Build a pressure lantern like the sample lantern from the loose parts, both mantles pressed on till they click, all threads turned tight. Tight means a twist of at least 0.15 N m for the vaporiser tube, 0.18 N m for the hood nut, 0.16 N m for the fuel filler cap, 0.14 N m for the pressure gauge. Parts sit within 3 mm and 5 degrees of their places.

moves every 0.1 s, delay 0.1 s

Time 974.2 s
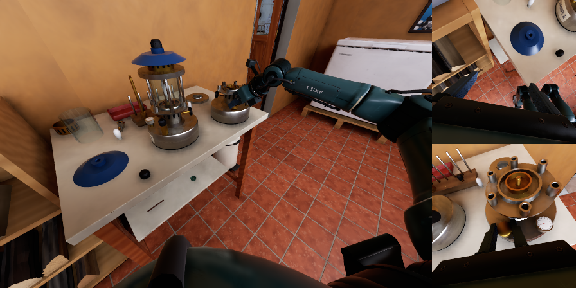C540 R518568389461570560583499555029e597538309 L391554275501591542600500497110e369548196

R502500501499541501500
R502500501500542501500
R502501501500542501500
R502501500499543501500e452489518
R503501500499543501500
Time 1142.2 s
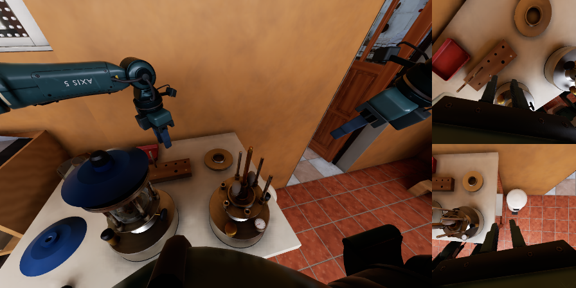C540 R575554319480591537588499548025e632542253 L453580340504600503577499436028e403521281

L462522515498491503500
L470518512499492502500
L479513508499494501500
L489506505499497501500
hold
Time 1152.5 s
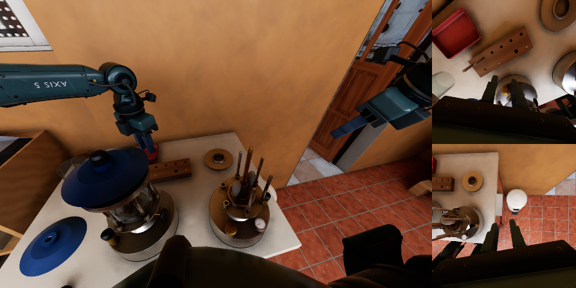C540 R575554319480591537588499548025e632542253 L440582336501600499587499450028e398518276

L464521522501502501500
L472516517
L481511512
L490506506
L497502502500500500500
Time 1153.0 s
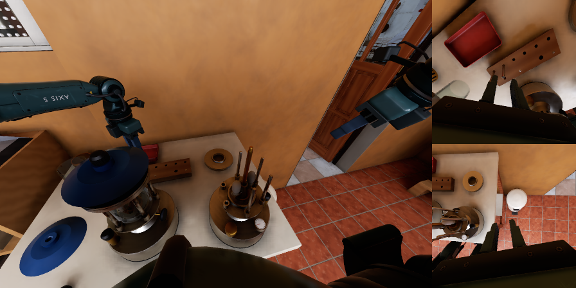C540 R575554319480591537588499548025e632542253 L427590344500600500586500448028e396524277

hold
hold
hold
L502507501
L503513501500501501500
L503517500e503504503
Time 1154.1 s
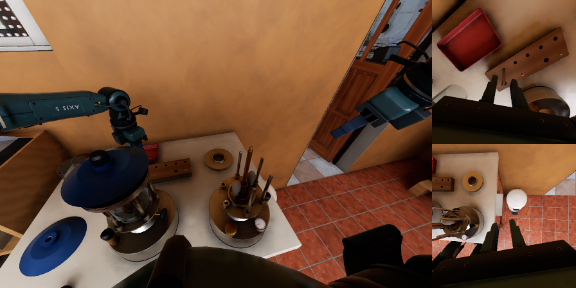C540 R575554319480591537588499548025e632542253 L428597344500600500585500448028e397526278

hold
L500500500500500500472
hold
hold
hold
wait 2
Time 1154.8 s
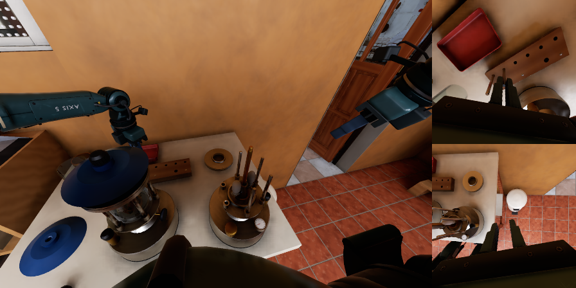C540 R575554319480591537588499548025e632542253 L428597344500600500585500448007e397526278

hold
hold
L500490500
L501479500
L505470498501501500500
L512468494500504500500
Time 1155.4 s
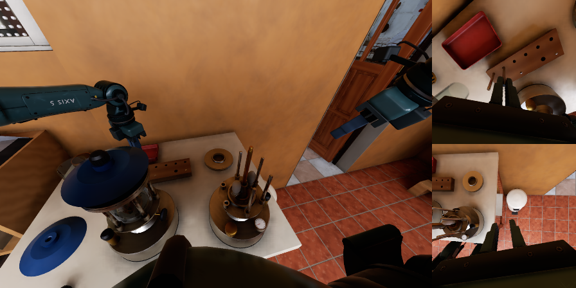C540 R575554319480591537588499548025e632542253 L429589344500600500585501447007e397523277

L526471487500509500500
L539476481500514500500
L545478478499516500500
L545479478499516500500
L546481477499516500500e515484503
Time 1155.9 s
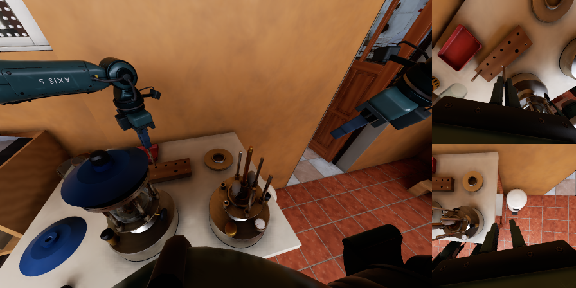C540 R575554319480591537588499548025e632542253 L448576334499600500570501428007e401515277

L547483476500516499500e517485504
L548484476500516499500e519487505
L548485476499516499500
L547486477500515500500
L547486477500515500500
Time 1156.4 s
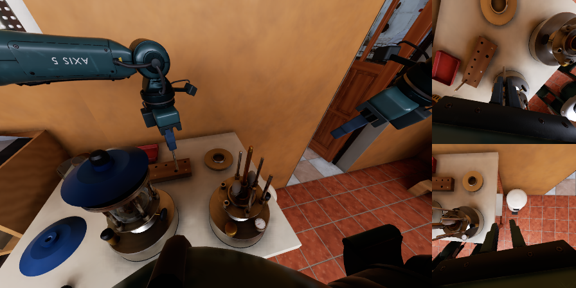C540 R575554319480591537588499548025e632542253 L471568323500600500548500412007e409509279

L548486476500515500500
L548486476499515500500
L546487477499515499500
L543489478500514499500
L533493483500511500500
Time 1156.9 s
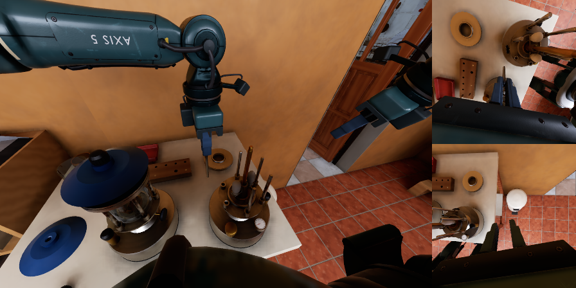C540 R575554319480591537588499548025e632542253 L498561309499600500520500402007e428504283

L523497488500508500500
L512499494
hold
hold
hold
L500500500
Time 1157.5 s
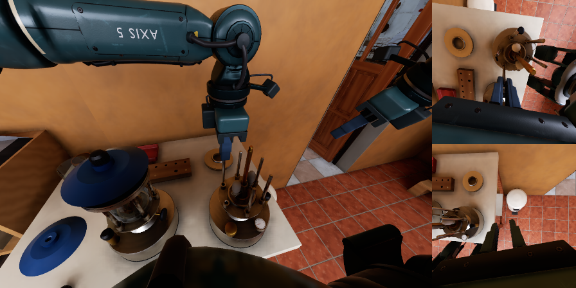C540 R575554319480591537588499548025e632542253 L504560306499600500513500401007e433503284

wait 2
L501505500
L501511500e501501501
L501512500500501500500
L501509500
L500506500
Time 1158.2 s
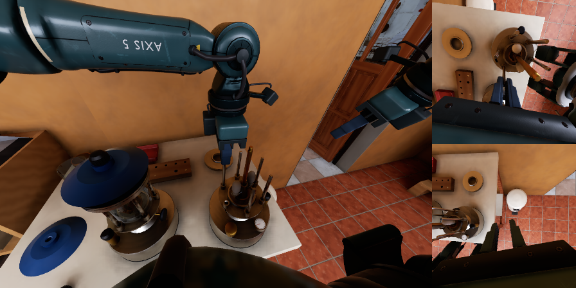C540 R575554319480591537588499548025e632542253 L504564306499600500512500401007e434504285

hold
hold
hold
L500502500
L500505500
L500507500
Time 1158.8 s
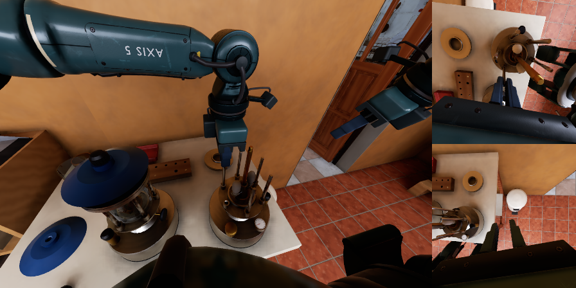C540 R575554319480591537588499548025e632542253 L504566306499600500512500401007e433505285

L500507500
hold
hold
L500502500500500500518
hold
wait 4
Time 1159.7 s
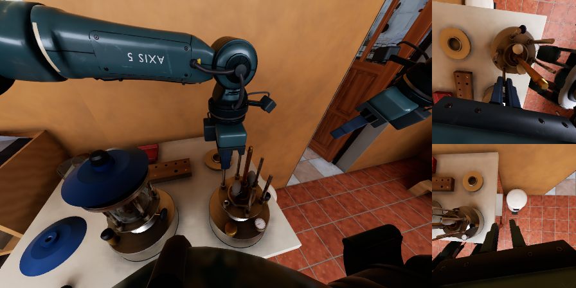C540 R575554319480591537588499548025e632542253 L504567306499600500512500401007e433505286

hold
hold
hold
hold
hold
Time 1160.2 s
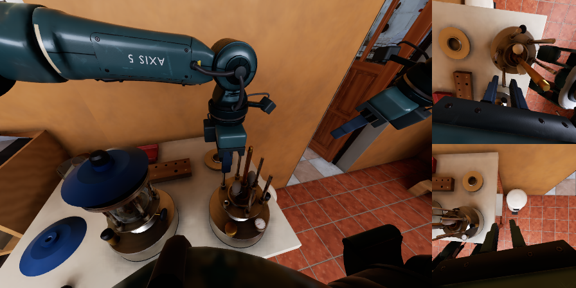C540 R575554319480591537588499548025e632542253 L504568306499600500512500401025e433506286

hold
hold
L500491500500500500503
L498481501500499500500
L488478505500496500500
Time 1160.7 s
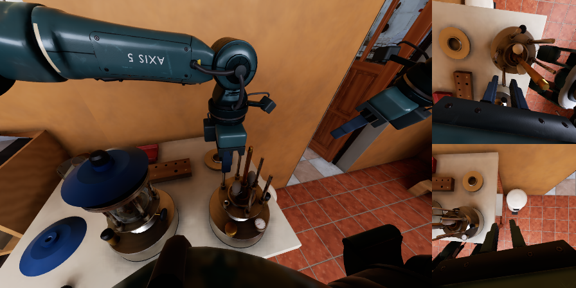C540 R575554319480591537588499548025e632542253 L504565306499600500512500401028e433504285

L476481510500493500500
L463487516500490500500
L455494519500488500500
L452501520500487500500
L451505521499486500500e469504490
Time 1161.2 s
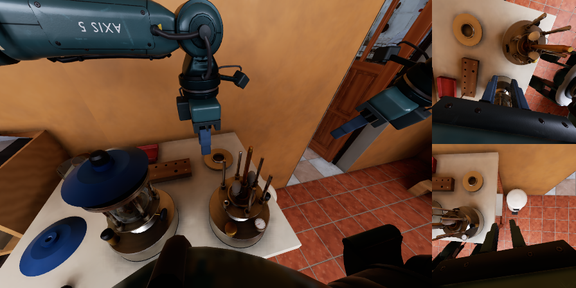C540 R575554319480591537588499548025e632542253 L487558313500600500528500404028e418504281

L452509521499486501500
L453513520500487501500
L454518519501487501500
L455521519501486500500
L456522518500486500500
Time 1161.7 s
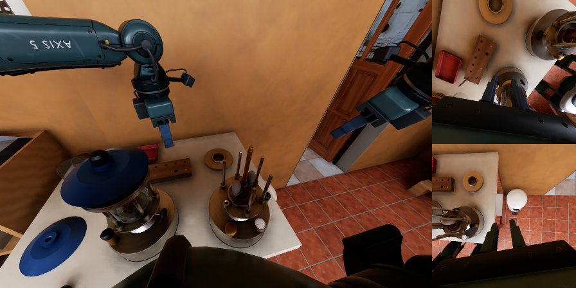C540 R575554319480591537588499548025e632542253 L462565324500600500552500414028e404509276

L456522518500487500500
L456523519500487501500
L456524518500487501500
L457525518500487500500e488512496
L457525517501487500500
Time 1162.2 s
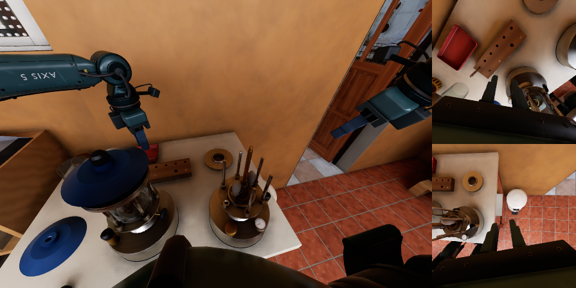C540 R575554319480591537588499548025e632542253 L439577333500600499571500430028e395517273

L459524517501487501500
L463524515500488501500
L471518512500491500500
L480512508501494500500
L490506504
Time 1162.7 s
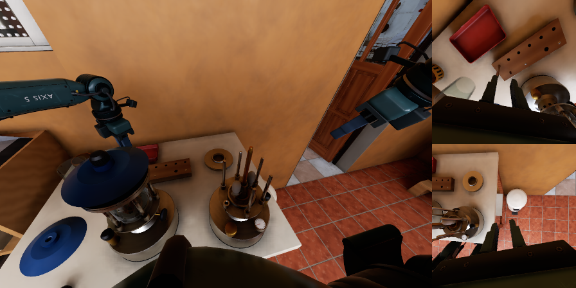C540 R575554319480591537588499548025e632542253 L420589341500600500584500446028e392524273

L497502502
hold
hold
hold
hold
L500507499499499500500
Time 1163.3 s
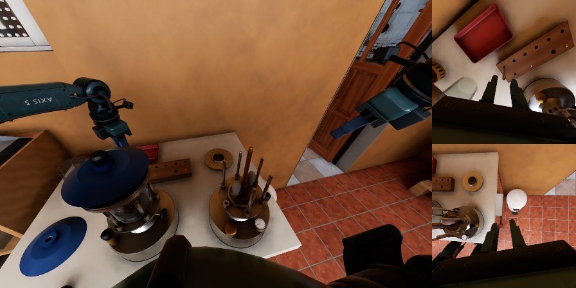C540 R575554319480591537588499548025e632542253 L418590342500600500585500447028e392524273

L500514499
L500518499
L500515500
L500509500
hold
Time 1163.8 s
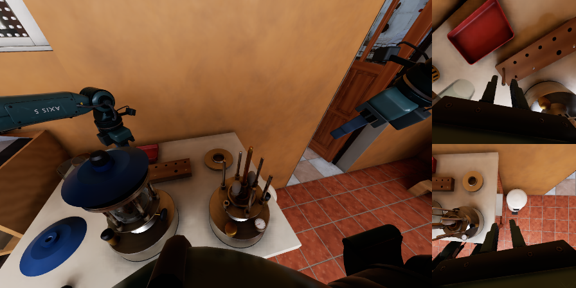C540 R575554319480591537588499548025e632542253 L418597342500600499585500448028e392527274

hold
hold
L500500500
hold
hold
L500500500500500500472
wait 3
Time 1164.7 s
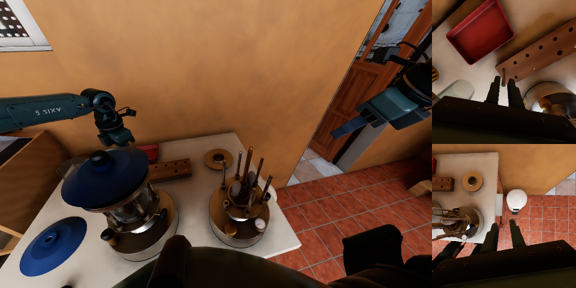C540 R575554319480591537588499548025e632542253 L418597342500600500585500448008e392527274

hold
hold
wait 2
L500491500
L500481500
L503472498
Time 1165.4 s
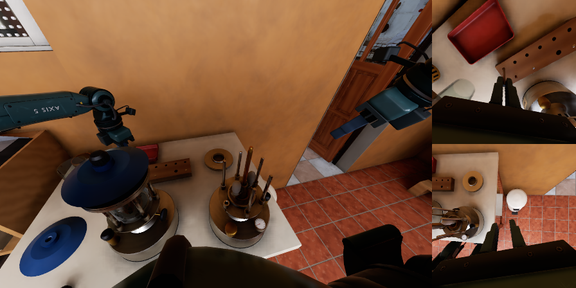C540 R575554319480591537588499548025e632542253 L418593342500600500585500448007e392526274

L509469495
L522471488
L534475481e504480495
L541477478
L542478477500502500500
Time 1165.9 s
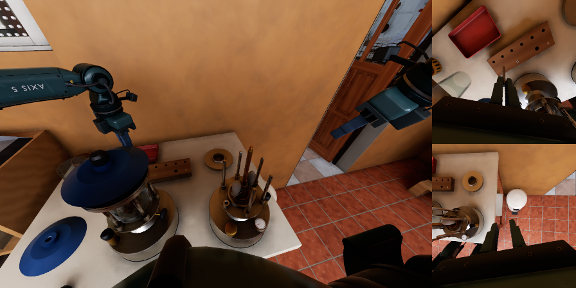C540 R575554319480591537588499548025e632542253 L431578334500600500585500448007e393516271

L543480476500505500500
L543481476499507499500
L543483476499511499500
L544484476500514500500
L544485476500517500500
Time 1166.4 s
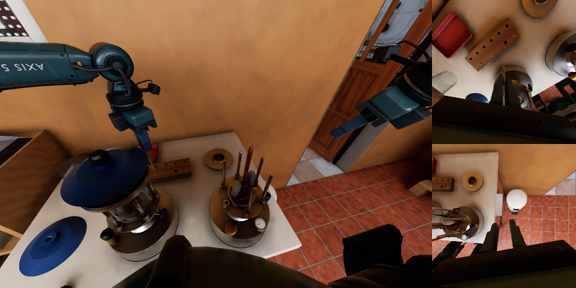C540 R575554319480591537588499548025e632542253 L454569321499600500576501435007e399509272

L545486475499519499500e520487507
L545487475499520499500
L544487475500520500500
L544486475500521500500
L545486475499521500500
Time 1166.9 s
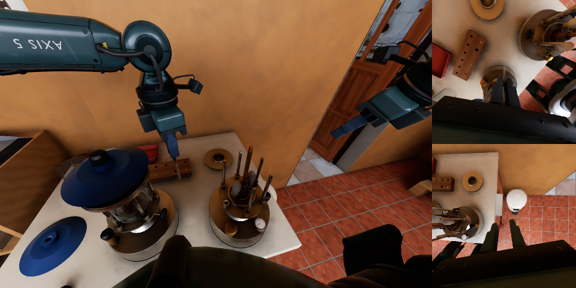C540 R575554319480591537588499548025e632542253 L478561308499600500547500412007e411503277

L545487476500520499500
L544488476500519499500
L542493476500517500500
L539500478499514500500
L530506483499508499500
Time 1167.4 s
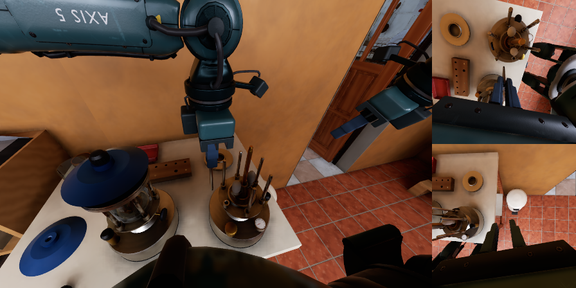C540 R575554319480591537588499548025e632542253 L501557295498600500515500401007e429500281

L519509489500503499500
L508507495
L502503499500500500500e503497499
L500500500
hold
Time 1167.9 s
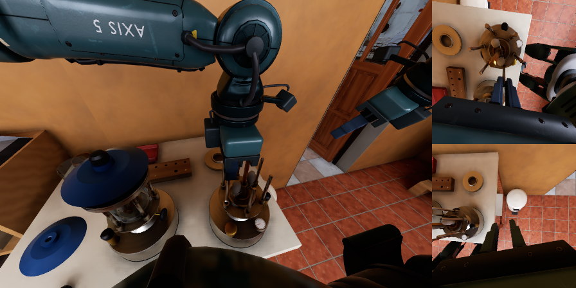C540 R575554319480591537588499548025e632542253 L506560293499600500512500401007e433500282

hold
hold
L500505500
L501511500501501499500
L501513500
L500510500
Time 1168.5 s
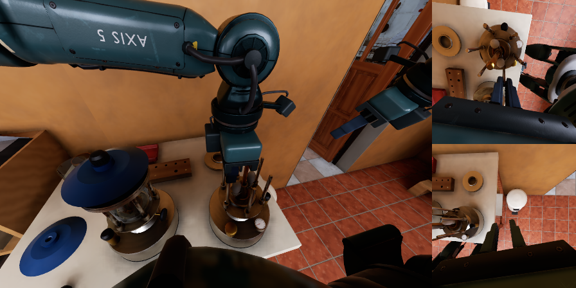C540 R575554319480591537588499548025e632542253 L506563292500600500511501401007e433501283

L500505500
L500502500
hold
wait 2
L500502500
L500505500
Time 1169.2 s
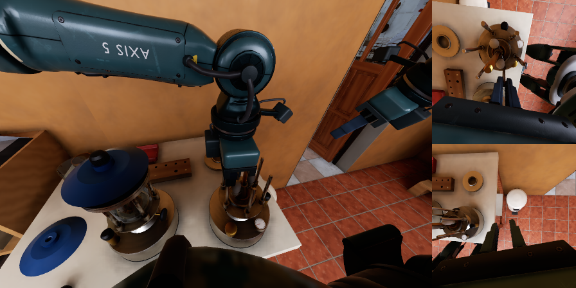C540 R575554319480591537588499548025e632542253 L506565292500600500511500401007e433502283

L500507500
L500507500
hold
hold
L500502500500500500518
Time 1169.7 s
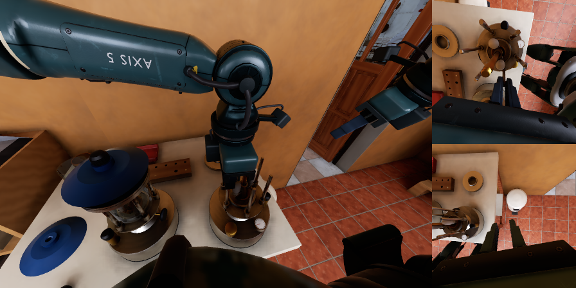C540 R575554319480591537588499548025e632542253 L506567293500600501511501401007e433503284

hold
hold
hold
hold
hold
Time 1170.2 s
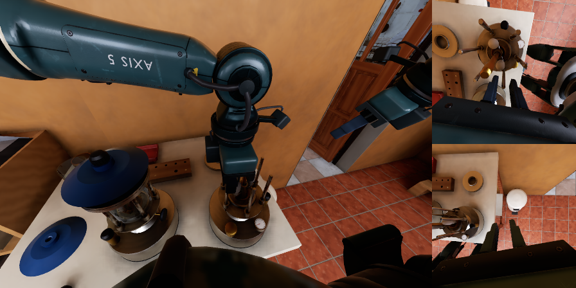C540 R575554319480591537588499548025e632542253 L506568292500600501511501401025e433503284

hold
L500490500
L498481501500499500500
L489479508500496500500
L478484517500492500500
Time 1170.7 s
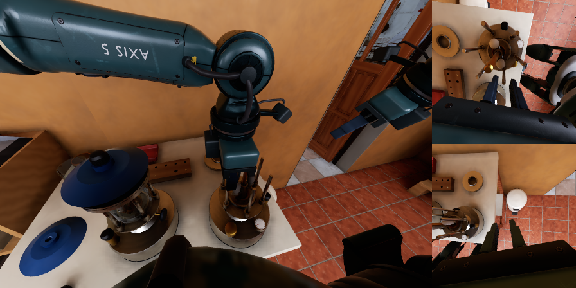C540 R575554319480591537588499548025e632542253 L505563293500600501513501401025e431501282

L466493526500489500500
L459501530499487500500
L457504531499486500500
L456505531500485501500
L455506530501485501500e474505491
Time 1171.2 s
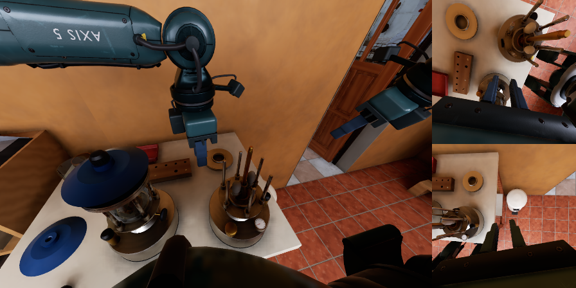C540 R575554319480591537588499548025e632542253 L486561307500600500534499406025e415504279

L454507528501485501500e475505490
L453507525500485500500e475507490
L453509523500485500500
L451511521500485500500
L451513518500486501500
